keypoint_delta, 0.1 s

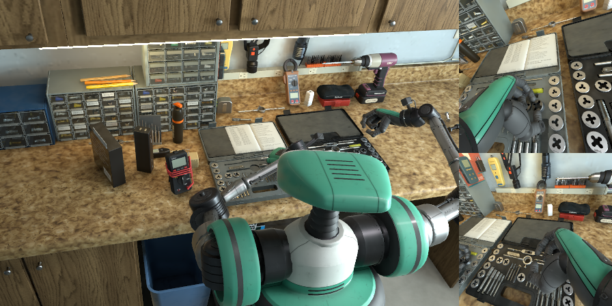R 549 927 1212, -65 74 -17, -25 0 97, 5, tips 17 32 107, 18 62 108, 6 43 74, -10 40 66, -21 39 59. L 276 1052 1125, 24 96 15, 63 -3 -78, 10, tips 17 -29 106, 18 -63 108, 6 -44 65, -10 -42 58, -22 -41 53. Base. Camera 1070, 5 66 75, 100 -8 0

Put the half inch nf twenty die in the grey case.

R500500500501500496499500505t500499499i500500500m500500500r500500500l500500500 L500501500497499504503499497t499499499i500504498m500500500r500500500l500500500 B500500500
